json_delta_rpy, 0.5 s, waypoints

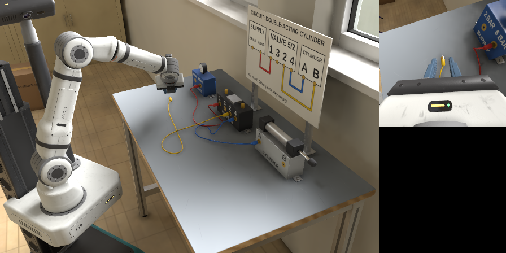R 148 581 62, -44 51 -74, 76 65 0, 30. Base. Camera 1007 -526 765, -48 69 -54, 84 54 -6

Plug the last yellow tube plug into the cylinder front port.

{"arm": {"position": {"x": -8.5, "y": 8.7, "z": -45.9}}, "base": {"forward": 0.1, "left": 0.0, "turn_left": 0.0}}
